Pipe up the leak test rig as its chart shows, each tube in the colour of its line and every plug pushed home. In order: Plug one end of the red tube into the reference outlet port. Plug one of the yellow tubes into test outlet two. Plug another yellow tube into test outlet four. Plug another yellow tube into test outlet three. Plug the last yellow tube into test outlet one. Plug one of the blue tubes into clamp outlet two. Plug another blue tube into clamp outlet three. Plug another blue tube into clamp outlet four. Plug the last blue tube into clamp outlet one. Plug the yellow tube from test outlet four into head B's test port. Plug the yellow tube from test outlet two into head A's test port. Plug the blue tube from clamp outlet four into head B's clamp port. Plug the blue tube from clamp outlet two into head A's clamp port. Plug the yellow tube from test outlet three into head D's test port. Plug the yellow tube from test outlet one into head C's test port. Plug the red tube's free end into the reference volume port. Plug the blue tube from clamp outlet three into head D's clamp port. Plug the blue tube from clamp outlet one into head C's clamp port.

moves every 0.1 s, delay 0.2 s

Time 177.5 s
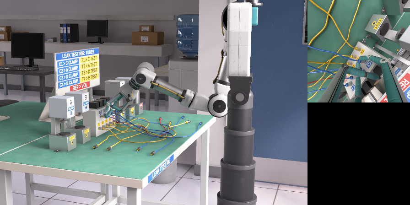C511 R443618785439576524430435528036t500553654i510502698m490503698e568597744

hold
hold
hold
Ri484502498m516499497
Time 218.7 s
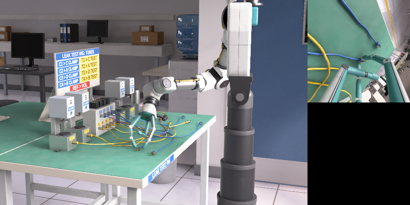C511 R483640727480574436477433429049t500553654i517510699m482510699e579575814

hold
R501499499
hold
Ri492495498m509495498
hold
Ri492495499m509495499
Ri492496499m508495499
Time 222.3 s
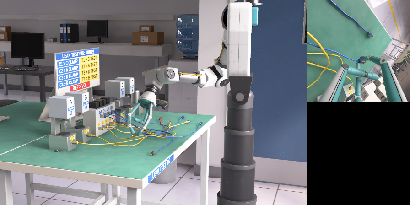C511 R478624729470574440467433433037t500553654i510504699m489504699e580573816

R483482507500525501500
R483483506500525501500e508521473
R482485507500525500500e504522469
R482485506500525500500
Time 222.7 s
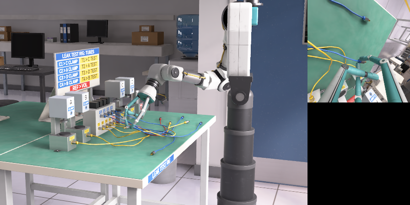C511 R471617732455574451450433445037t500553654i510504699m489504699e583578811

R482486506500525500500
R482486506501525500500
R482486506501525500500
R481486505501524501500
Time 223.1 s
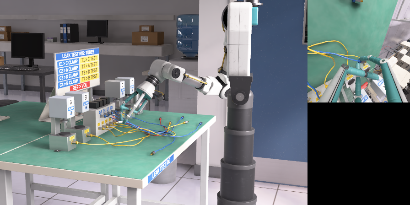C511 R465613736443574465436433462037t500553654i510504699m489504699e583585800

R481486506500524501500
R480486506500525500500
R480486506500525500500
R479486506501525500500
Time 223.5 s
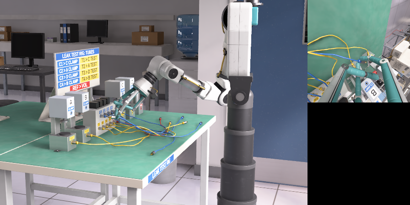C511 R458609739435574482429433480037t500553654i510504699m489504699e579591788

R478486506501525500500
R477485507501525500500
R474485507500524500500
R471487509500524500500
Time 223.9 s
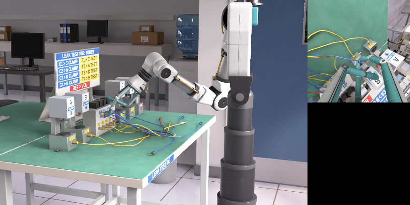C511 R450604743433574501426433501037t500553654i510504699m489504699e571594774

R468490510500522500500
R470496510501516500500
R475501509
R484503506
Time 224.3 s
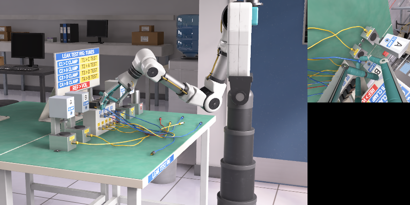C511 R441601747436575518428434521037t500553654i510503699m489504699e559593763

hold
R498500500500500501500
hold
hold
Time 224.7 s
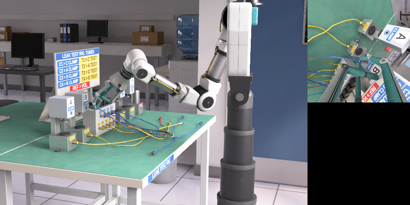C511 R434601750438575524430434526037t500553654i510503699m489504699e553592760

hold
R500497501497500493500
R499495502495500487500
R498494501495500487500
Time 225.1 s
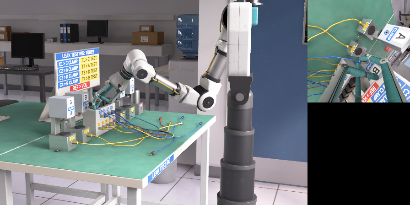C511 R434601750438575523430433526037t500553654i510504699m489504699e553592760

hold
hold
hold
hold
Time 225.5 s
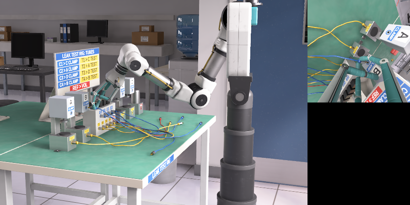C511 R434601751447583520423444529037t500553654i510504699m489504699e547589758

hold
R497499499
R495500500
R494500501
R494500501
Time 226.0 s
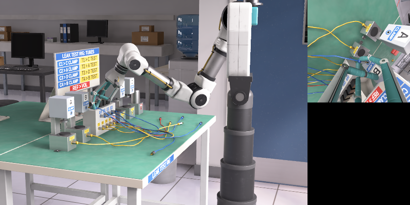C511 R434601751448583520422444529037t500553654i510503699m489504699e546589758

R496499501
R496498501
R496498501
R496498501
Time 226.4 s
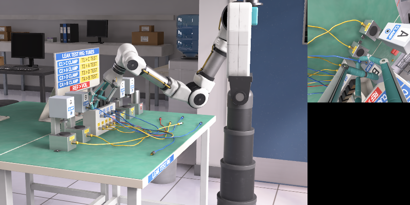C511 R432601751448583519422444529037t500553654i510503699m489504699e544588758

R496497500e495497505
R497497500
R497498500
hold
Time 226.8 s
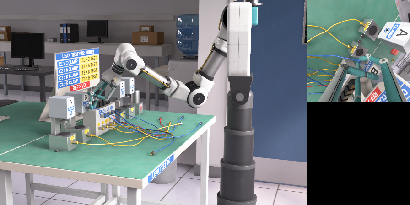C511 R430601752448583520422444529037t500553654i509502698m489502698e543587759

hold
hold
R501499499503500506500
R502500498505500512500
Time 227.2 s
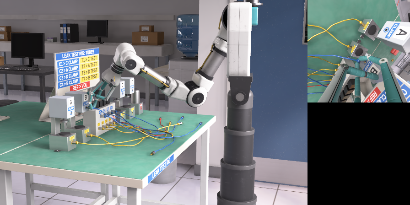C511 R430601752448583520422444529036t500553654i509501698m489501698e543587759

R502500498504500512500
hold
hold
hold
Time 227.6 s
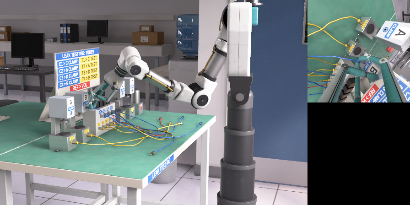C511 R430601752440577523428436527036t500553654i509501698m489501698e547589761

hold
R502499499501500500500
hold
hold
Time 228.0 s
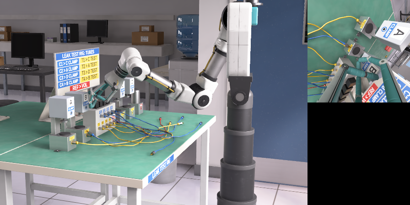C511 R429600752439576523429435527031t500553654i505503697m493503697e549590761

hold
hold
Ri495497499m506497499
hold
hold
